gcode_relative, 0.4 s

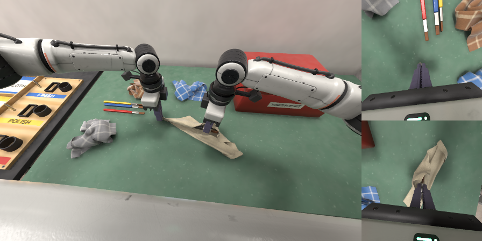R 414 -69 849, 1 4 -100, -97 25 0, 7. L 465 132 827, 0 0 -100, 100 -1 0, 2. Base. Head 6 54. Camera 142 7 1268, 58 6 -81, 10 -99 0

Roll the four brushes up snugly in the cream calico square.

T1 G91 G1 X-2.8 Y-9.8 Z1.7 A0.0 B0.0 C0.0 S4.3
T2 G91 G1 X0.0 Y0.0 Z0.0 A0.0 B0.0 C0.0 S0.0
